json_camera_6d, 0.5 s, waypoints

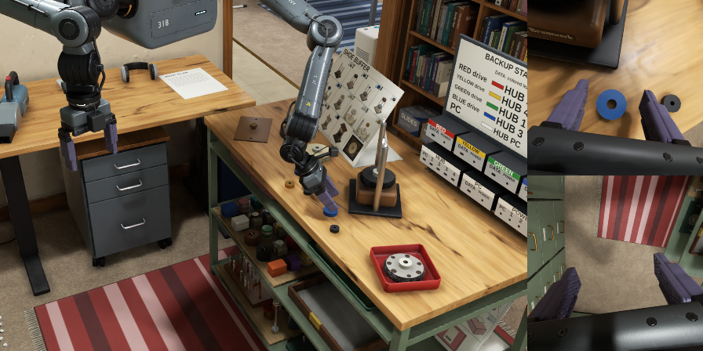R -376 -45 1352, -3 84 54, 67 -38 64, 94. L 207 72 1845, 58 72 37, -13 53 -84, 66. Base. Camera 1099, 3 -84 -54
{"right": {"position": [-0.376, -0.045, 1.352], "rotation": [-0.743, -0.382, 0.550, 0.669, -0.383, 0.637], "gripper": 0.094}, "left": {"position": [0.207, 0.072, 1.845], "rotation": [0.802, -0.440, -0.404, -0.129, 0.532, -0.837], "gripper": 0.066}, "base": [0.000, 0.000, 0.000]}

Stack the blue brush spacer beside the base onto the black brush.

{"right": {"position": [-0.376, -0.045, 1.352], "rotation": [-0.743, -0.382, 0.550, 0.669, -0.383, 0.637], "gripper": 0.094}, "left": {"position": [0.206, 0.098, 1.862], "rotation": [0.802, -0.439, -0.404, -0.128, 0.535, -0.835], "gripper": 0.026}, "base": [0.000, 0.000, 0.000]}
